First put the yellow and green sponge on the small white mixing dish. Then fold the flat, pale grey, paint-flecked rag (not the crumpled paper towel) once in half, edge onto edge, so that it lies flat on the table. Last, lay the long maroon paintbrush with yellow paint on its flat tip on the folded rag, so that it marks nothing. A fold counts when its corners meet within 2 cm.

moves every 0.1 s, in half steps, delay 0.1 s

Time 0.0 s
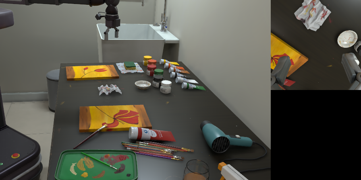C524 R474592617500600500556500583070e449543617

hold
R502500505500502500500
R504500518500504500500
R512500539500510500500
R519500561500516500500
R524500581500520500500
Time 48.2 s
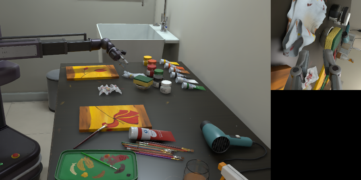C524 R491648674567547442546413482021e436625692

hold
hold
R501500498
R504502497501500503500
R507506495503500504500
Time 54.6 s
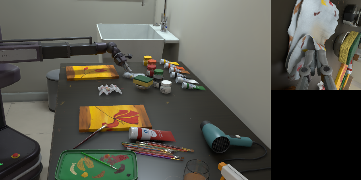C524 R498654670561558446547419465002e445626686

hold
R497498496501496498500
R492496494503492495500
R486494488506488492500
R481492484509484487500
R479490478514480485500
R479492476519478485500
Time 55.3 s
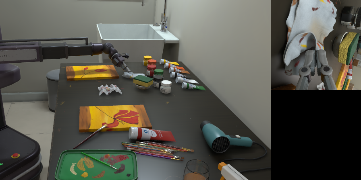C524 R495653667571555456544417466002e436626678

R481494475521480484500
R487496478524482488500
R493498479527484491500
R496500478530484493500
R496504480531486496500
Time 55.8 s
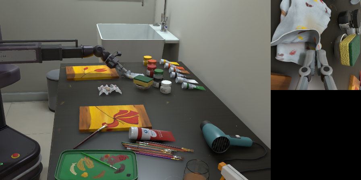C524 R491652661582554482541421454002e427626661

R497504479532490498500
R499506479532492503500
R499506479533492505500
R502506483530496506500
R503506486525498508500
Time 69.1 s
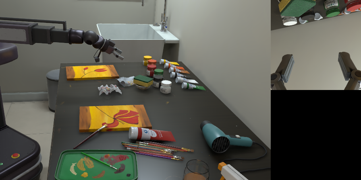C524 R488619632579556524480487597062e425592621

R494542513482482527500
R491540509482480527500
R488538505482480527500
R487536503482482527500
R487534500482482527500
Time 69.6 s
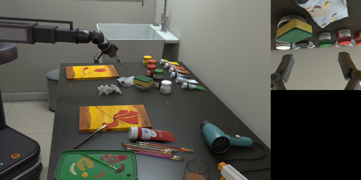C524 R485630634558578525465496593062e433592623

R486530497482480527500
R485526495480480526500
R484524492479482528500
R483522489481482529500
R484518487482480527500
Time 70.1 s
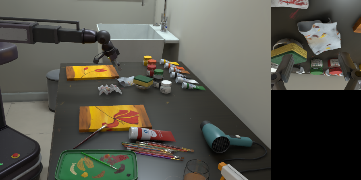C524 R481637633532593518449502586062e441592625

R485514486482480527500
R484512483482482527500
R485508481482482527500
R486504484484484523500
R490502488487488516500
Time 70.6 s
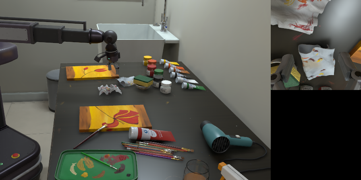C524 R477640629506600505434500575062e449592626

R495500493493494510500
R498500495
R501500498499500502500
hold
hold
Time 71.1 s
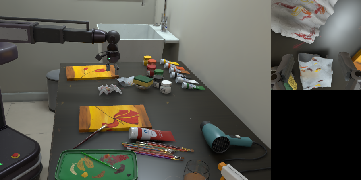C524 R476641627500600500431500572062e451592627

R500500504502502496462
R499500511504506491500
R496498521510512485500
R495496529513516479500
R495494533514518476500
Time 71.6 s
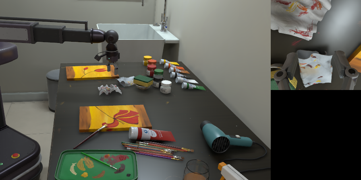C524 R475640631508600505436501577039e445592628

R496490534516518477500
R496488534518518478500
R497488532517516479500
R496490525514512485500
R498492517510508489500
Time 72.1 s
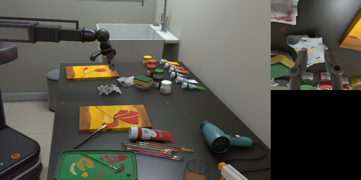C524 R474638639529594516449501586024e434592631

hold
hold
hold
R500504500
R500516500e500516500
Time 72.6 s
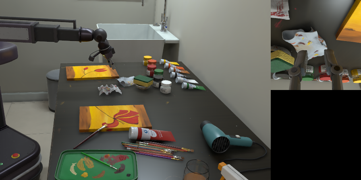C524 R474637641533593518451500587024e433592631

R500532500e500532500
R500546500e502542501
R500556500e504544502
R500558500e504544502
R500556500e502544501
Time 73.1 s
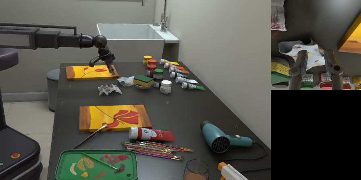C524 R474648641532593518451500587024e434603631

R500554500e500544500
R500552500e498544499
R500546500e496544498
R501530498e495532497
hold
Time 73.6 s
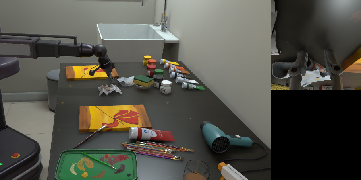C524 R474660641533593518451500587024e433614631

hold
hold
hold
hold
R505500503
R513500506
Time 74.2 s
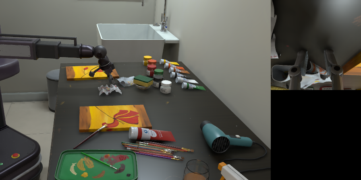C524 R474659641533593518451500587024e434614631

R518500509
R521500511
R520500510
R519500507
R513500504
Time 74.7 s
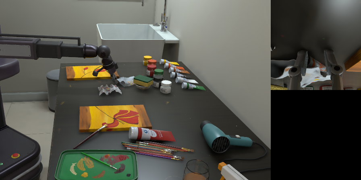C524 R480660644533593518451500587024e439614633

R507500504
R500500504
R496500504
R492500507
R487500512
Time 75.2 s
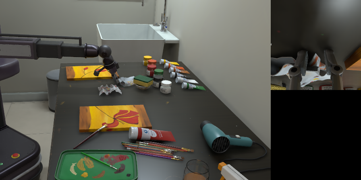C524 R480660645533593518451500587024e439614634

R486500515
R483500516
R481500515
R480500512
R483500507
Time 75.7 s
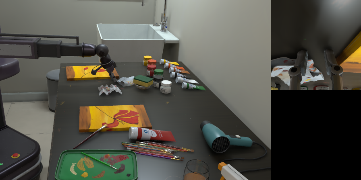C524 R475659649533593518451500587024e434614638

R486500502
R484500496
R480500490
R479500489
R482500491
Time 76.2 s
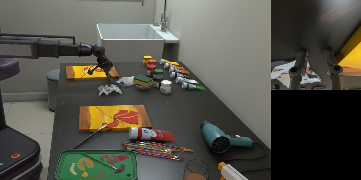C524 R470659648533593518451500587024e429614637

R488500492
R494500495
R496500498
hold
hold
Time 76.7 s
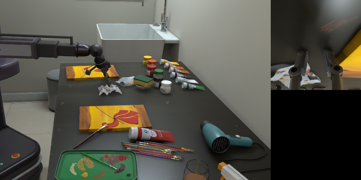C524 R468659647533593518451500587024e427614636

hold
R500496500
R500482500e500482500
R500464500e498466499
R500452500e498456499
R500452500e498454499
R500460500e500460500
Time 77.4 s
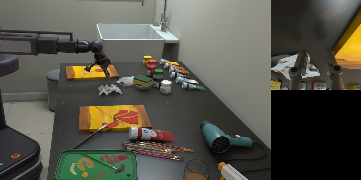C524 R468652647533593518451500587024e427605636

R501474498e500474500
hold
R500500500
hold
hold
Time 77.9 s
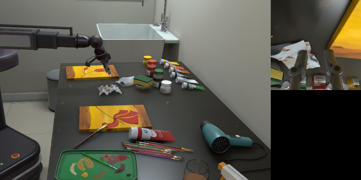C524 R468647647533593518451500587024e427602636

hold
R510502498498504504540
R520506496498508508540
R537510494496514516540
R552512490495518524500
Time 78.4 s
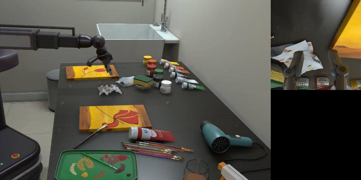C524 R472648646528595515457499590047e434602637

R562512488491522527500
R564508489491524527500
R561506490489524526500
R555504489490522524500
R542502492491516518500
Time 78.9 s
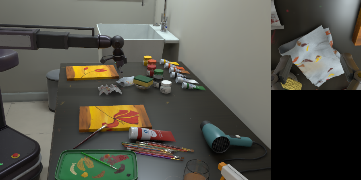C524 R488651643506600503477498597066e461602639

R527502496495510511500
R512500499497504505500
hold
hold
hold
R500504500
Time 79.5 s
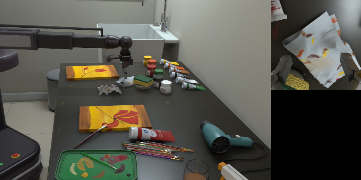C524 R492651642500600500481500598066e467602640

R500518500e500518500
R500534500e500534500
R500544500e500542500
R500544500e500544500
R500534500e500536500
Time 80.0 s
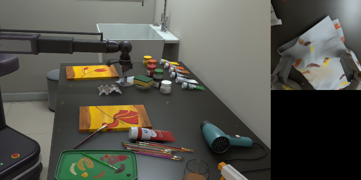C524 R492660642500600500481500598066e467611640

R500518500e500518500
hold
hold
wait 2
R500498500
R500486500e500488500
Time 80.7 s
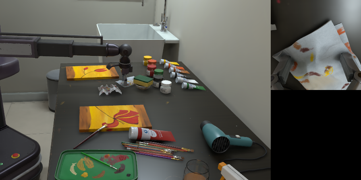C524 R492662642500600500481500598066e467613640

R500470500e500470500
R500456500e500460500
R500446500e500456500
R500442500e500456500
R501442498e500456500
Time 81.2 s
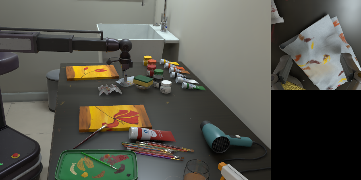C524 R492653643500600500481500598066e467602640

R501442498e500456500
R500446500e500456500
R500454500e499456502
R500472500e500472500
hold
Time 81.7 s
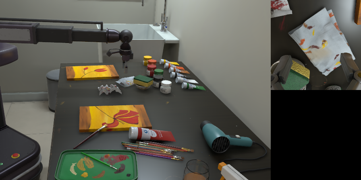C524 R492640642500600500481500598066e467591640

hold
R504502502500506500460
R510500503500512500460
R520500505500522500460
R527500509500530500460
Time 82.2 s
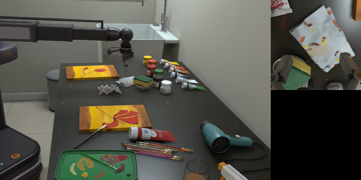C524 R494640643500600500488500599057e469592640

R530500511500534500464
R533500510500536500500
R533500510500538500500
R533500510500538500500
R533500510500538500500
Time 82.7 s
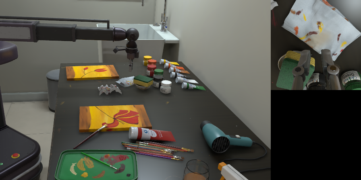C524 R502640646500600500521500598016e478592643

R533500510500536500500
R533500510500536500500
R533500510500536500500
R531500509500536500500
R529500510500534500500
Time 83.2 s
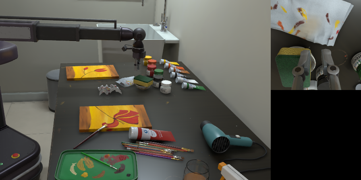C524 R511640648500600500553500585016e487592645

R521500506500524500500
R514500503500516500500
R506500501
hold
hold
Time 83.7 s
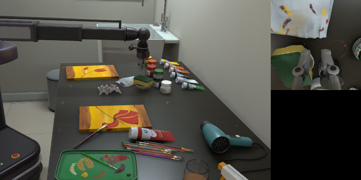C524 R515640650499600500567500574016e491592646

hold
R500504500
R500516500e497516501
R500534500e497532501
R500548500e497544501
R500556500e497546501
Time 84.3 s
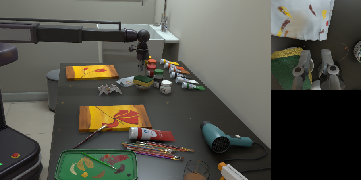C524 R515645650500600500567500575016e491598646

R500556500e497544501
R500556500e497544501
R500552500e498544499
R500538500e498540499
R500520500e498520499
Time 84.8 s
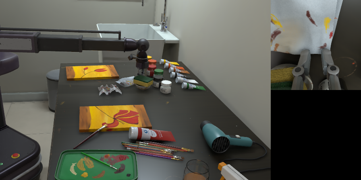C524 R515658650500600500567500575016e491610646

hold
hold
hold
hold
hold
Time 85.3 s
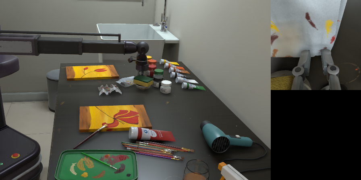C524 R515659650500600500567500575016e491610646

R500494500
R500482500e499482502
R500464500e497468501
R500450500e498456499
R500442500e498454499
R500442500e498456499
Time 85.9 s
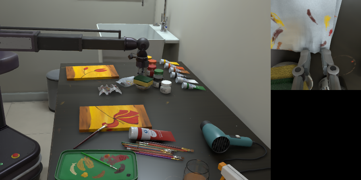C524 R515651650500600500567500575016e491601646

R500442500e498456499
R500448500e498456499
R500462500e498462499
hold
hold
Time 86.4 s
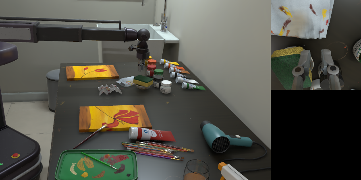C524 R515640650500600500567500575016e491591646

R501502498
hold
hold
R496498491500498500510
R492498476500494500500
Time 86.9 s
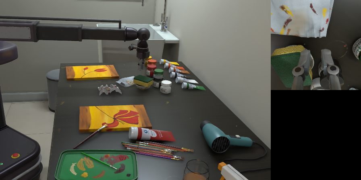C524 R515640649500600500566500575016e491592646

R483500453500486500500
R475500434500478500500
R470500418500474500500
R468498403500470500500
R465500400500468500500
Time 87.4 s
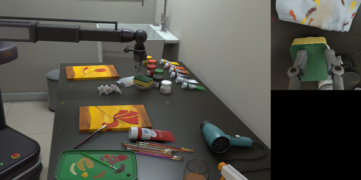C524 R509640633500600500552500585026e484591629

R464500402500470500500
R464500402498470499500
R465500400498470499500
R465500400500470500500
R464500402500468500500
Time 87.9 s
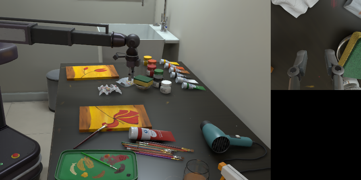C524 R500640605500600500525500597026e474592605

R466500402499468502500
R466500402499470502500
R466500402500470500500
R464500402498468499500
R464500402498470499500
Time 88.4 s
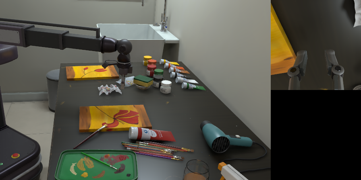C524 R490640578500600500496500600026e465592581

R465500400499470502500
R465500400499470502500
R465500400500468500500
R466500402500468500500
R466500402500470500500
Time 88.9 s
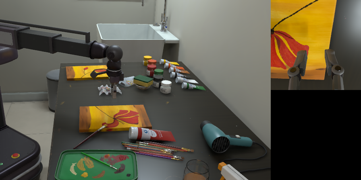C524 R480640551500600500467500595026e456592557

R466500402498470499500
R464500402498468499500
R464500402499468502500
R465500400499470502500
R466500402500470500500
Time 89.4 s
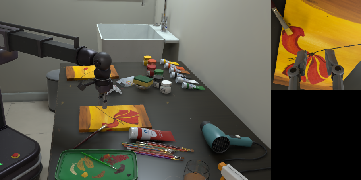C524 R471640524500600500442500581026e448592534

R465500404500470500500
R468500412498472499500
R473500424498476499500
R482500446499484502500
R489500468499490502500
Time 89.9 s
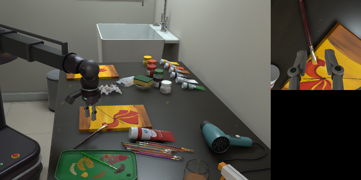C524 R463640501501600500423501564026e442592514

R496500487
hold
R500500500
hold
R502500501
R508500502500498500500
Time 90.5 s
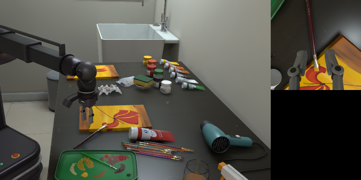C524 R462640498500600500421500562026e441592513

R513500504500494500500
R518500505500494500500
R518500505500496500500
R510500503
R502500501500498500500
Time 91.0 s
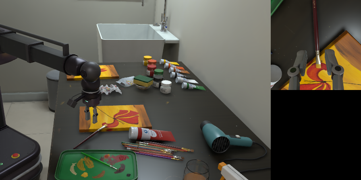C524 R466640499500600500419500559026e445592513

hold
hold
hold
R500510500e501510498
R500526500e501526498
R500542500e501538498
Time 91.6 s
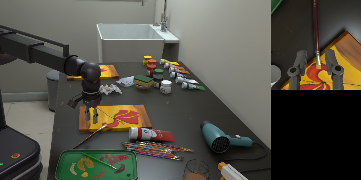C524 R465643499500600500419500558026e445594513

R500552500e501544498
R500558500e501544498
R500556500e501544498
R500552500e501544498
R500544500e501544498
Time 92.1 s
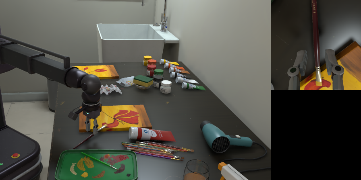C524 R465655499500600500419500558026e445607513

R500526500
hold
hold
R500498500500500500489
hold
